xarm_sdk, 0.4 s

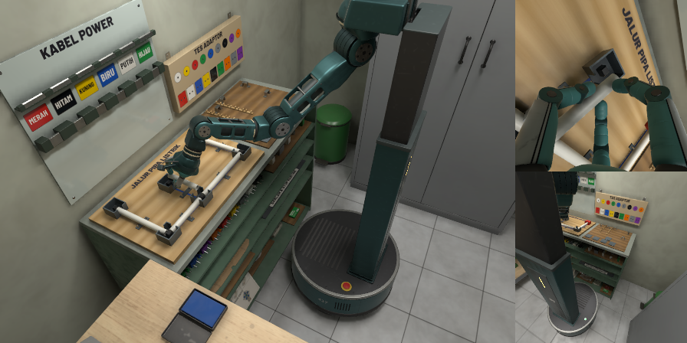R 518 468 937, 58 -1 -81, 41 -86 30, 25, tips 0 -18 152, 23 13 152, -16 9 149. Base. Camera -241 1107 1823, 40 -61 -68, -86 -50 -6
arm.set_servo_cartesian([518.5, 468.4, 936.8, 159.8, -30.0, 35.7])
arm.set_gripper_position(142)
arm.move_thumb(0.0, -17.7, 152.1)
arm.move_index(22.5, 13.0, 152.1)
arm.move_middle(-15.9, 9.2, 149.2)
base.move(0.0, 0.0, 0.0)

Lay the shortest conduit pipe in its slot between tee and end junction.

arm.set_servo_cartesian([519.3, 472.6, 929.9, 160.2, -30.3, 35.5])
arm.set_gripper_position(57)
arm.move_thumb(0.0, -8.9, 148.5)
arm.move_index(22.4, 13.4, 152.1)
arm.move_middle(-8.5, 4.6, 145.9)
